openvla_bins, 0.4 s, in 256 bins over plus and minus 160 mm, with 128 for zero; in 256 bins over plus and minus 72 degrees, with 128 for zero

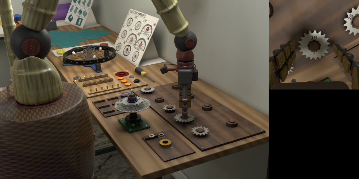R 196 79 1423, 4 92 38, -13 38 -91, 90. Camera 1487, -6 -92 -38

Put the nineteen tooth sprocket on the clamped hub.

129 131 129 128 128 128 175
